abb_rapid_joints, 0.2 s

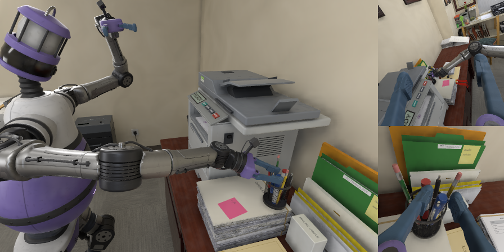R joints 95 29 -115 59 -154 44 102, 818 -348 275, 89 -32 -31, -37 -92 -10, 28. L joints 98 36 -24 109 -78 73 12, 355 104 712, 35 -92 -14, -93 -34 -14, 100. Torso joints 219. Camera 405 -815 709, 22 88 -42, 97 -24 0
T_ROB_R: MoveAbsJ [95.5,28.7,-115.4,58.9,-154.4,44.2,101.7], vmax, fine, tool0;
T_ROB_R: g_MoveTo 27.7;
T_ROB_L: MoveAbsJ [97.8,36.5,-23.9,109.3,-78.1,72.9,12.0], vmax, fine, tool0;
T_ROB_L: g_MoveTo 100.0;
Set_torso [219.0];

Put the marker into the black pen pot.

T_ROB_R: MoveAbsJ [95.7,28.9,-115.4,59.5,-154.2,44.6,101.5], vmax, fine, tool0;
T_ROB_R: g_MoveTo 33.5;
